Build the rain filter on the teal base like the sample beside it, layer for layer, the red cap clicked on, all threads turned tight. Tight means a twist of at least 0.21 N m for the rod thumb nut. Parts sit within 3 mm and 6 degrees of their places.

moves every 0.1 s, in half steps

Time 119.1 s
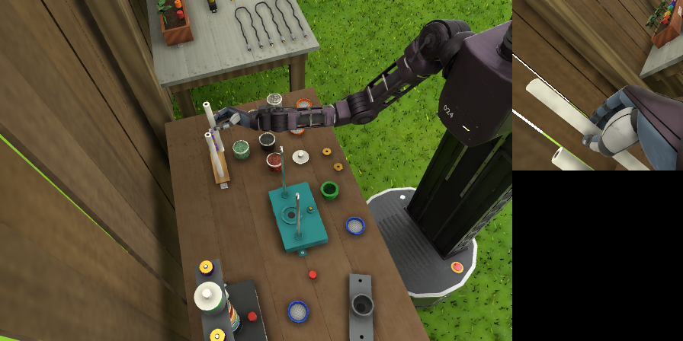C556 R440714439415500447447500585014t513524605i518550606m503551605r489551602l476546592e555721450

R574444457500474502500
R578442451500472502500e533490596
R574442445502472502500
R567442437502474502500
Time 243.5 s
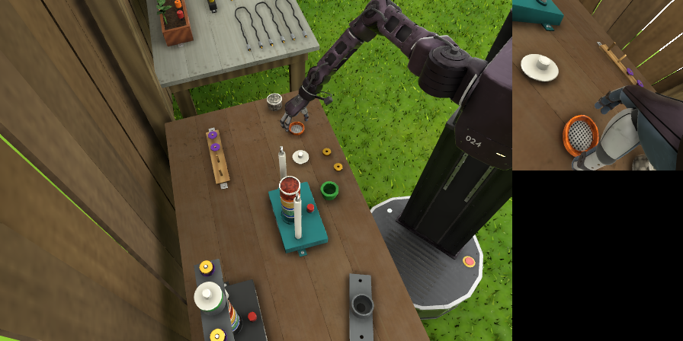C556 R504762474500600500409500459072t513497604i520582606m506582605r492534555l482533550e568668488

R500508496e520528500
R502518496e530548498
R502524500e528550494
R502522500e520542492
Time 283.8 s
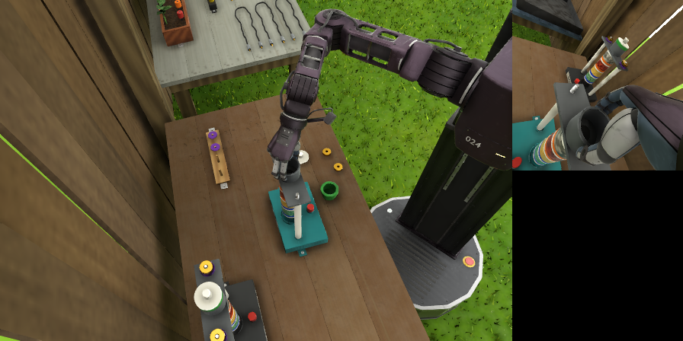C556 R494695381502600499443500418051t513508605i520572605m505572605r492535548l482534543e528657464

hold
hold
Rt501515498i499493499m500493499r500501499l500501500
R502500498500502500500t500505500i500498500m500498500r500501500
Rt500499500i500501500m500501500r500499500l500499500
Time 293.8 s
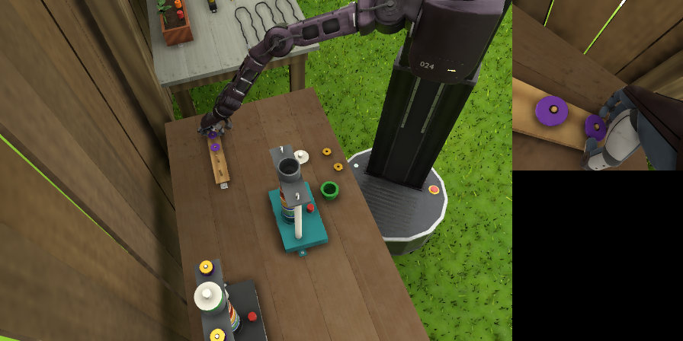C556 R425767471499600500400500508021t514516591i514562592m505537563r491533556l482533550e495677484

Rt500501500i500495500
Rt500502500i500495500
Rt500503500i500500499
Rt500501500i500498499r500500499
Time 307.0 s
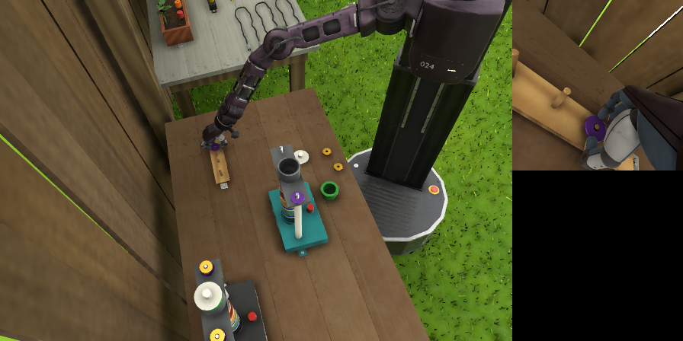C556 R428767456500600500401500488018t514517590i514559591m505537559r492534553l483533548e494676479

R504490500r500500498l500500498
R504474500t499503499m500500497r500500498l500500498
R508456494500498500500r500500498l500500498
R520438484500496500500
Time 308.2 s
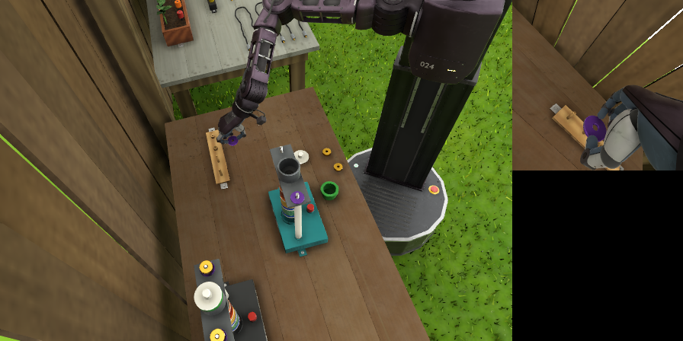C556 R452731434500600500405500468018t514518591i514559592m505538554r491535548l482535544e496659499

R562430445500486500500
R560428445500484500500
R560426447500484498500
R560424445500486498500
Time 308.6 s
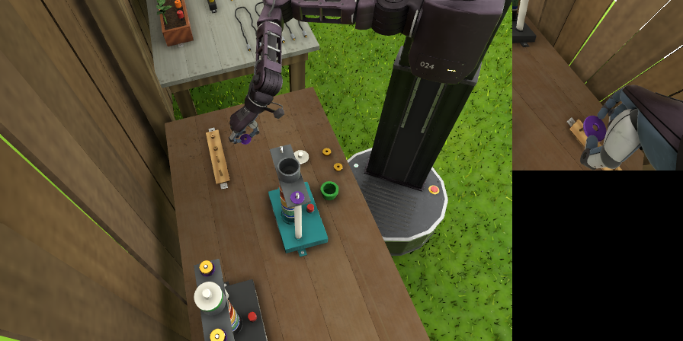C556 R465715423500600500409500458018t514518591i514559592m505538554r491535548l482535544e496657499

R560426445500486500500
R562430443500486500500
R565434441500486500500
R567440441500486500500
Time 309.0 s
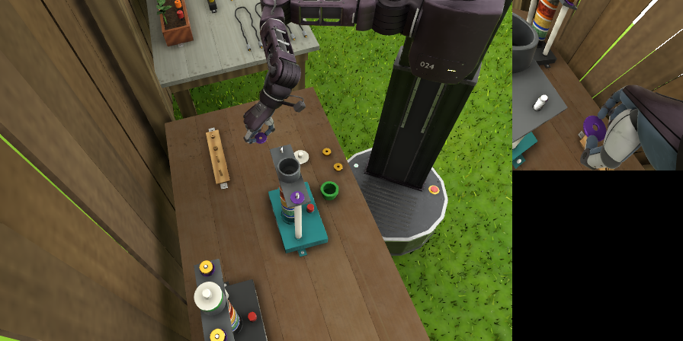C556 R478701411499600500414499449018t514518591i514559592m505538554r491535548l482535544e494655492

R565450441500486500500
R564462445500488498500
R552480458500490498500
R532500474e500474474
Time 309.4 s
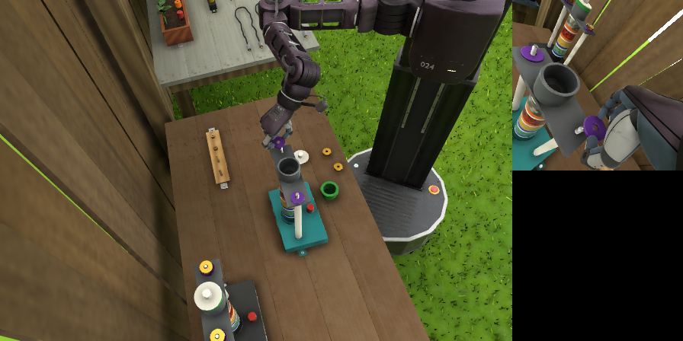C556 R489694400500600500419500442018t514518591i514559592m505538554r491535548l482535544e492653481

R516508488500498500500e500476490
hold
R504502500
hold
hold
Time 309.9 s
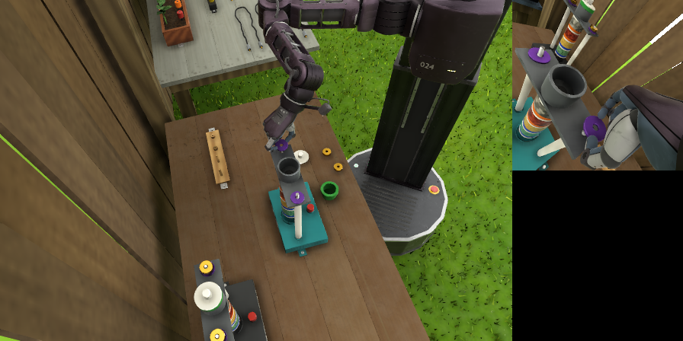C556 R490695399500600500419500442018t514518591i514559592m505538554r491535548l482535544e492650479

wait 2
R500500500
R500504500e500496504
R502508500e502492498
R504506498
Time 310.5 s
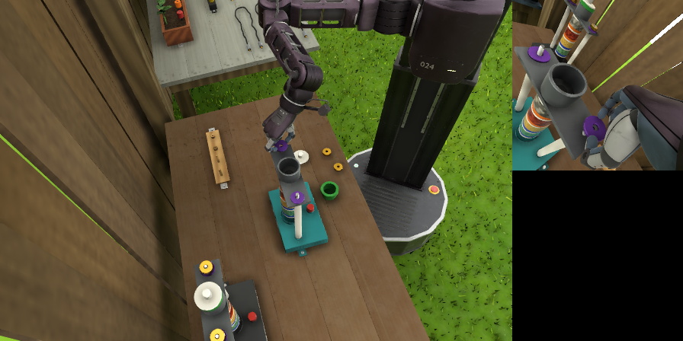C556 R490697399500600500419500442018t514518591i514559592m505538554r491535548l482535544e492649479

R502504500
R502504500
R502506500
R502508500
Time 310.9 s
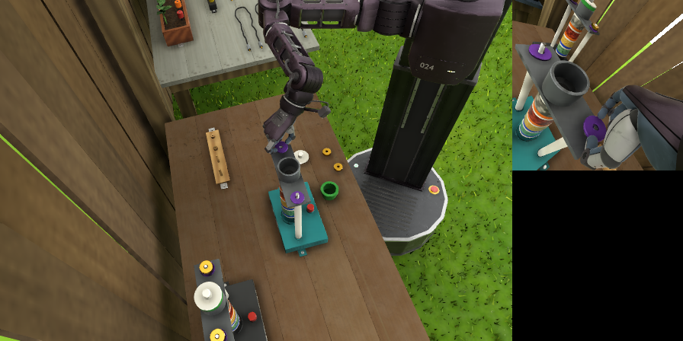C556 R490698399500600500419500442018t514518591i514559592m505538554r491535548l482535544e492649479

R502510500
R502510500
R504510500
R504512500i501494497
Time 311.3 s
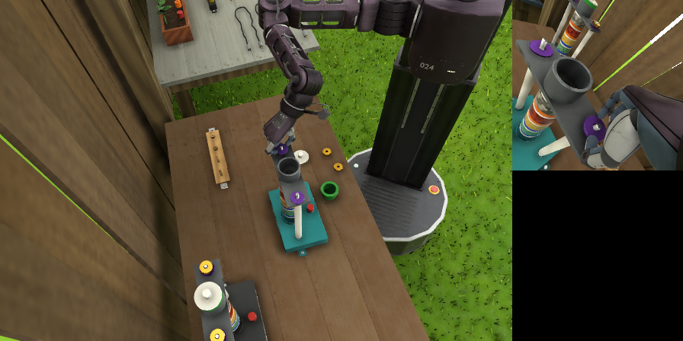C556 R490700399500600500419500442018t514518591i514559592m505538554r491535548l482535544e492650479

R502512500
R502510500
hold
R502502500
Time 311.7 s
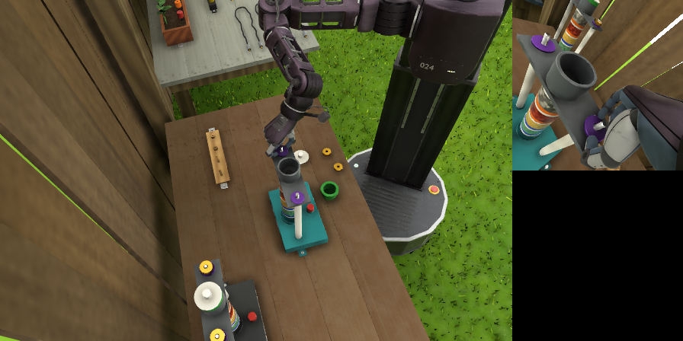C556 R490702399500600500419500442018t514518591i514559592m505538554r491535548l482535544e492651479

hold
hold
Rt499502499
Rt499501500i500498499
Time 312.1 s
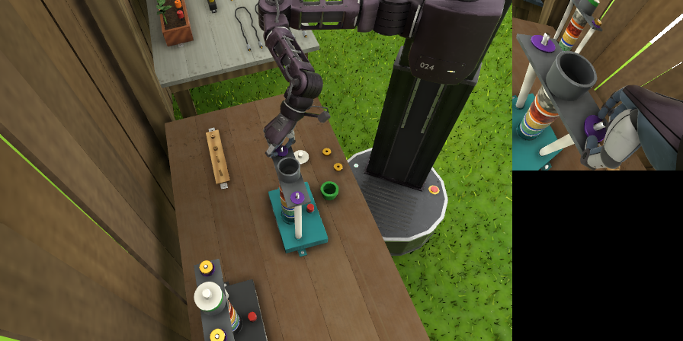C556 R490702399500600500419500442018t514518591i514559591m505538554r491535548l482535544e492651479

Rt500499500i500501500
R502496500t500497500i500503500
R502482500t500495500i500505500
R502468504500498500500t499493500i499508500m500499503r500500502l500500501
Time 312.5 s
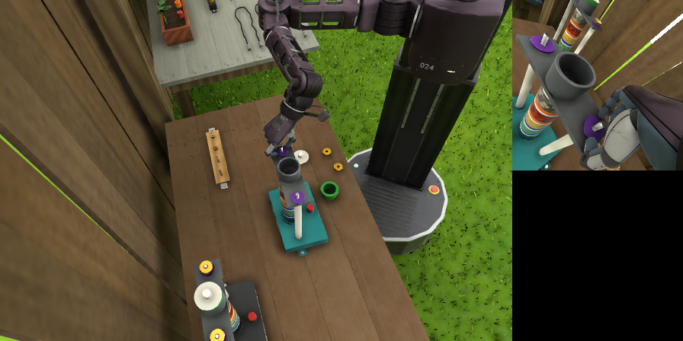C556 R490701399500600500419500442022t513515591i514562591m505538554r491535548l482535544e492650479

R504466516500494502500t499495500m500500505
R504476532500490500500i499504500m500500505r500499505l501498503
R502496556500482500500m500500505l501498503
R503516578500476500500m500499504r500499504l500499502
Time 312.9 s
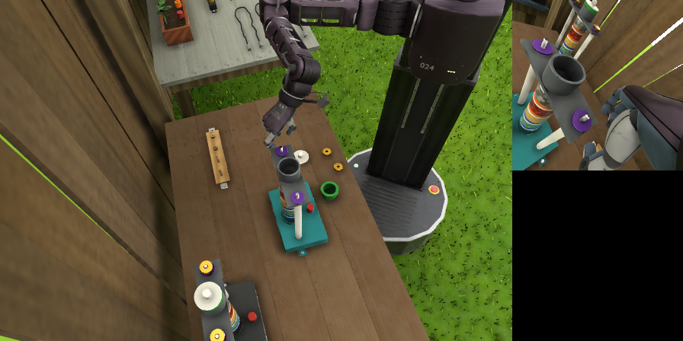C556 R490697406500600500424500436030t513510591i513568591m505537559r491534553l482533547e493652488

R509538586500470500500r500500502l500500501
R515554578500468500500r500500502l500500501
R524570554502466500500
R534580530502466500500l500500501
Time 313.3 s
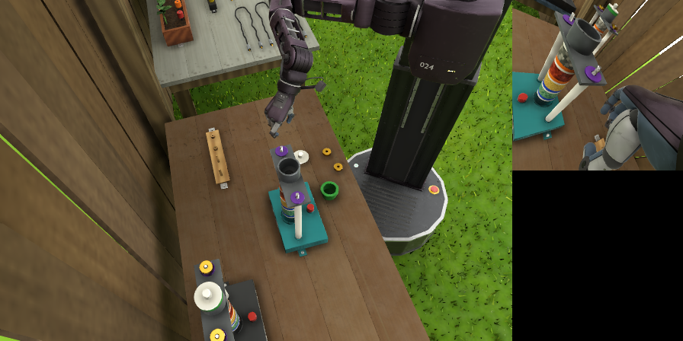C556 R493708422500600500440500420029t513510591i513568591m505536562r491534555l482533548e499658508

R546588508500468500500l500500501
R554590496500468500500l500500501
R558584487500468500500l500500501
R556576484500470498500
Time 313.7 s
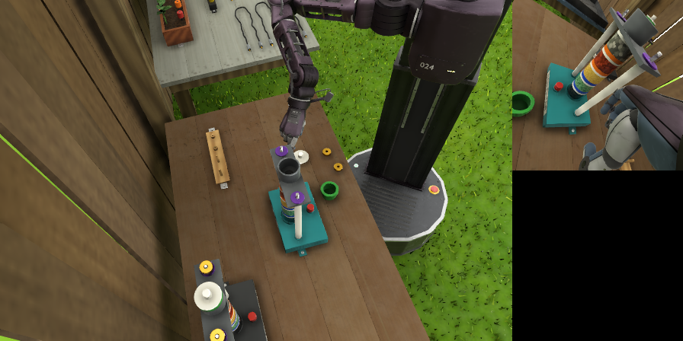C556 R502724423499600500459500409029t513510591i513568591m505536562r491534555l482533549e498659506

R546558482500478498500
R532538486500486500500
R518518492500492500500
hold
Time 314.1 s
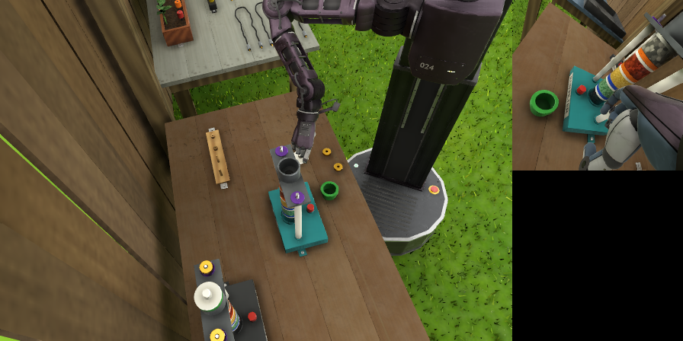C556 R510735420500600500473500404029t513510591i513568591m505536562r491534555l482533550e496660499

hold
hold
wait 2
R500500498
R498500498
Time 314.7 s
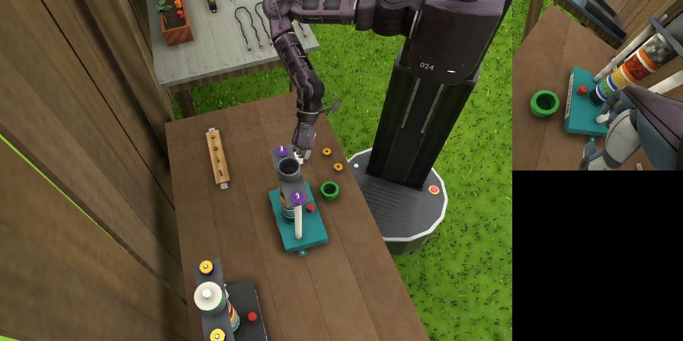C556 R510735419500600500473500404029t513510591i513568591m505536562r491534555l482533550e496660498

hold
hold
hold
B500502497
B502507489
